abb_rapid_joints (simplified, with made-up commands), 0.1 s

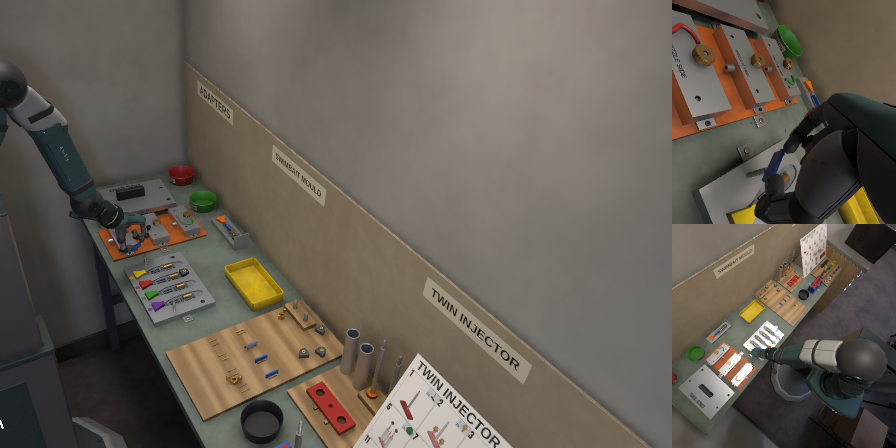R joints 77 25 139 -24 -15, 161 -417 88, -13 -10 -99, 42 -91 3, 17, tips 18 24 107, 18 68 108, 6 45 64. Torso joints 628. Base. Camera -1092 -76 1069, 63 -53 -57, -58 -81 12
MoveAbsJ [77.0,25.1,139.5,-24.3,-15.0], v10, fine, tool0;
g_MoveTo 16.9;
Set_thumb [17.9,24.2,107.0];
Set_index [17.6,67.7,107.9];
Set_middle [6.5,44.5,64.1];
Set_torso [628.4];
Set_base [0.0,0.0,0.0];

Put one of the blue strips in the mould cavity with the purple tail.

MoveAbsJ [77.2,25.0,139.5,-24.3,-15.2], v10, fine, tool0;
g_MoveTo 1.7;
Set_thumb [18.0,27.3,105.8];
Set_index [18.2,63.7,106.5];
Set_middle [6.5,44.5,64.0];
Set_base [1.3,0.0,-1.0];
